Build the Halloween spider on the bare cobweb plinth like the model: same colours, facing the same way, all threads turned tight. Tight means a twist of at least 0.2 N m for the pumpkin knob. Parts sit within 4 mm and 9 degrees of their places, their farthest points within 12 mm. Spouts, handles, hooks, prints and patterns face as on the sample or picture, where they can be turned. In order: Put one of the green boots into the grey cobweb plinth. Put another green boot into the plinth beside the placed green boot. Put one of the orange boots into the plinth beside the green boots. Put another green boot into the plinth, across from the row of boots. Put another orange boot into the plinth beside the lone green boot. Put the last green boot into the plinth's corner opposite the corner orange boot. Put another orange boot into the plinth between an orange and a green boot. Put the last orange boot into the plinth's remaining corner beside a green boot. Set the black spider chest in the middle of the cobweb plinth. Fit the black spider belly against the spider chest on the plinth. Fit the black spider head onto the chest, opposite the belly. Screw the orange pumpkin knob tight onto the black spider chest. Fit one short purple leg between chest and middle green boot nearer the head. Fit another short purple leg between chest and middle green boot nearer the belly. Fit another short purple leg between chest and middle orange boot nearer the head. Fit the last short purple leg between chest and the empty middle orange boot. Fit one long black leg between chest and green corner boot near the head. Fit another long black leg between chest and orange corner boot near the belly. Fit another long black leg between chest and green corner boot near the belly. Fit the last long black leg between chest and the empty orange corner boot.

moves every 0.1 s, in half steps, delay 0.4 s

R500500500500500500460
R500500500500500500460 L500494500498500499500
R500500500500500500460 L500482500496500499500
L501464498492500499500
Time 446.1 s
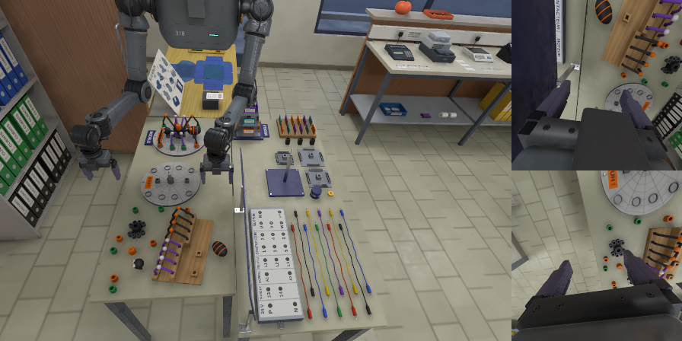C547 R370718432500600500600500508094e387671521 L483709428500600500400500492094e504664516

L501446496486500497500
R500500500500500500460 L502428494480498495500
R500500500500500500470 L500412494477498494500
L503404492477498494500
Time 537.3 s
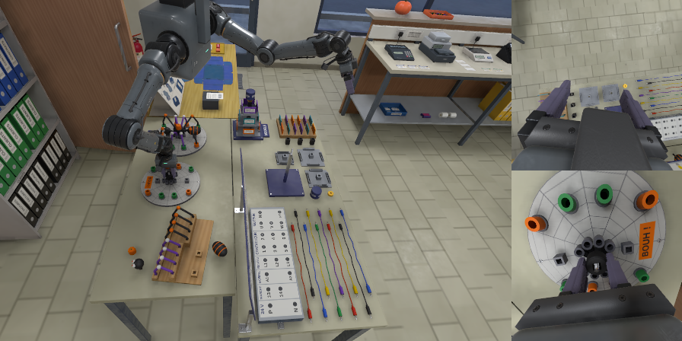C547 R416768483500600500400500492036e410647421 L628655537550587494479505402094e531645586

hold
hold
hold
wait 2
R500486500500500500516
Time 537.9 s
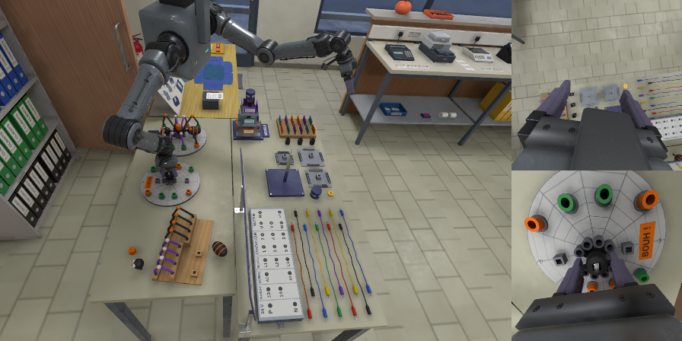C547 R416768483500600500400500492052e410647421 L628655537550587494479505402094e531645586

R501472498
R507464487500498500500
R517462476498494499500
R535464455496490501500
R550470435496484501500
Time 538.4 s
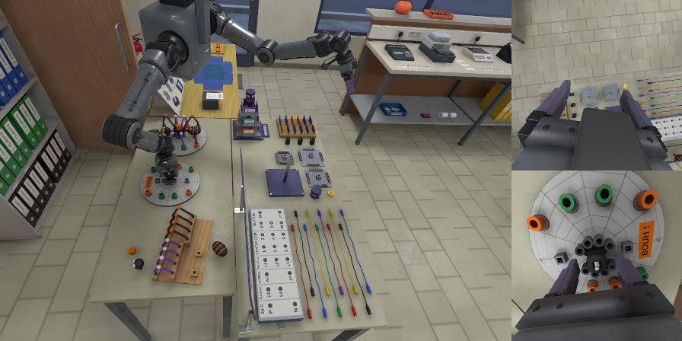C547 R416766483500600500400500492068e409647421 L628655537550587494479505402094e531645586

R564476414496480501500
R572478404495480502500
R575482401493480502500
R575486401494478500500
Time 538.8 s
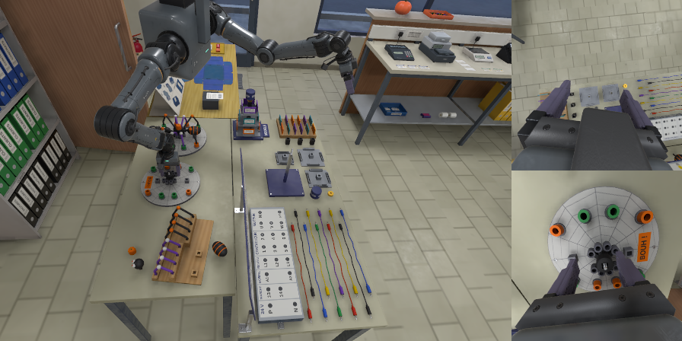C547 R422758476500600498401500486068e408637419 L628655537550587494479505402094e531645586

R573488401494478500500
R576490399494478500500
R577492400494478500500
R575494401494478500500
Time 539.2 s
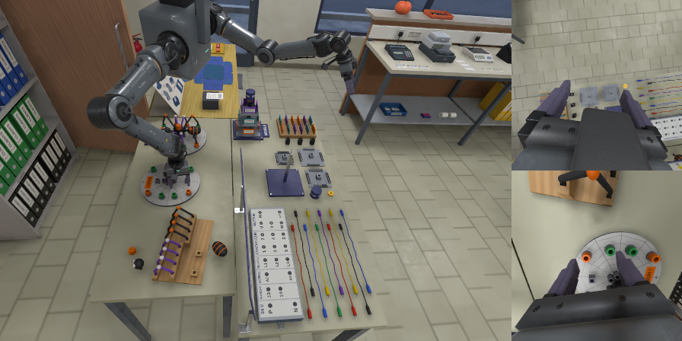C547 R438754454500600494405498470068e408626417 L628655537550587494479505402094e531645586

R576496399494478500500
R577498400494478498500
R577502402492478497500
R575506401492478497500
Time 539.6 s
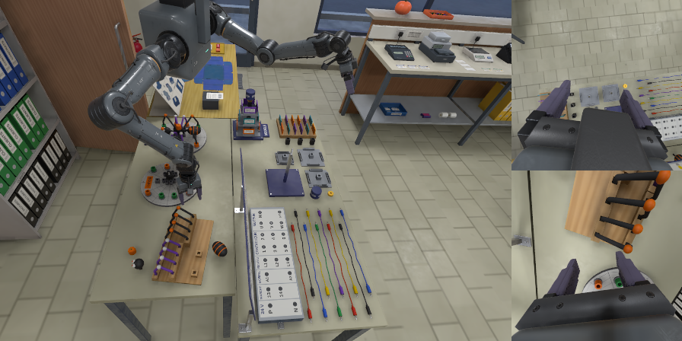C547 R455751432502599489411497454068e409624417 L628655537550587494479505402094e531645586

R575512406494480498500
R569520412494482498500
R554528430494484498500e545538503
R537534449494486498500
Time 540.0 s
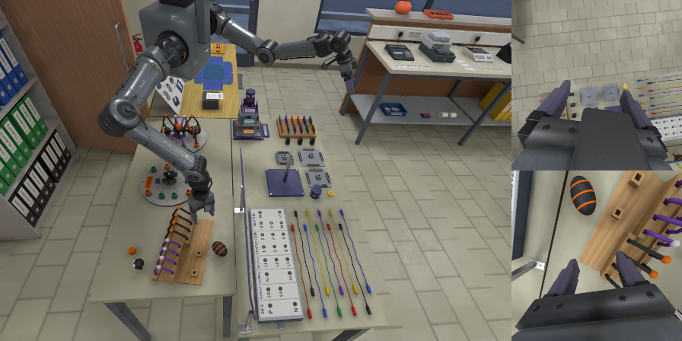C547 R472752409505599485420495440068e414629416 L628655537550587494479505402094e531645586

R523530472
R508524490498496499500
R501512496
hold
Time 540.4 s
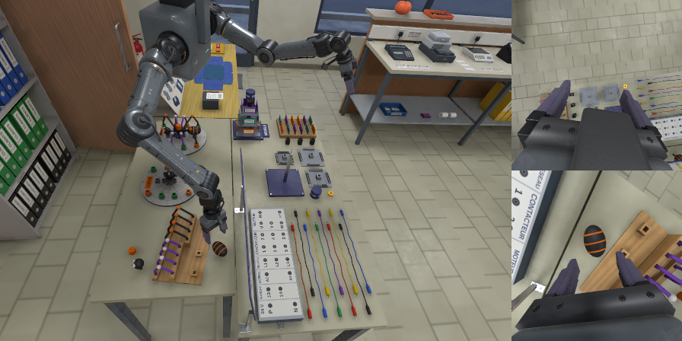C547 R485757392508598483429494430068e424638417 L628655537550587494479505402094e532645586

R498500499
hold
hold
hold
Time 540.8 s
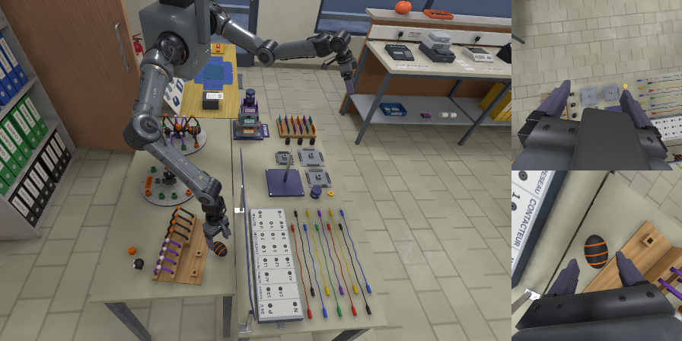C547 R487761389510598482431493428068e428642418 L628655537550587494479505402094e532645586

R503508499
R505518498
R505528498
R506536494500502500500
R505540493
R505540493500502500500
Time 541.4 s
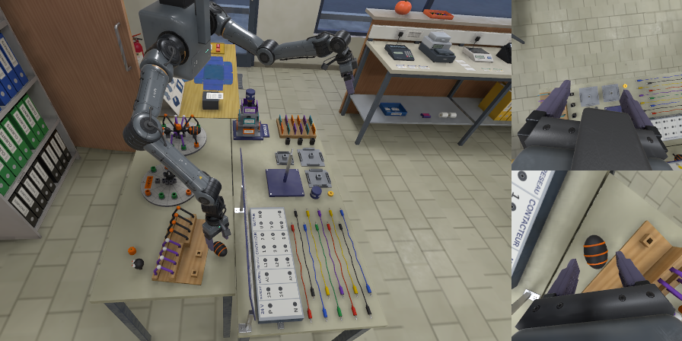C547 R487761389510598482431493428068e428643418 L628655537550587494479505402094e532645586

R504530495
R503520497
hold
hold
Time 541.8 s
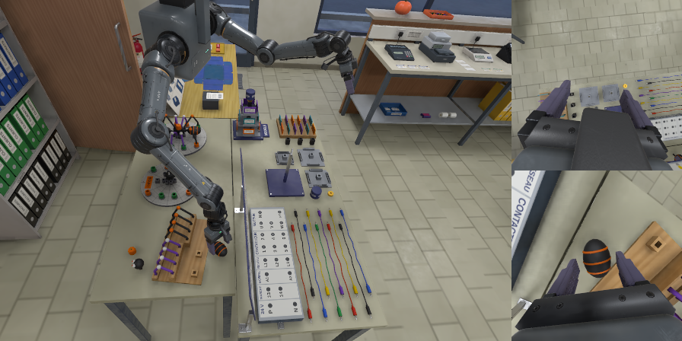C547 R489769388509598482431493428068e432648420 L628655537550587494479505402094e532645586

R500500500
hold
R500500500500500500460
R500500500500500500460
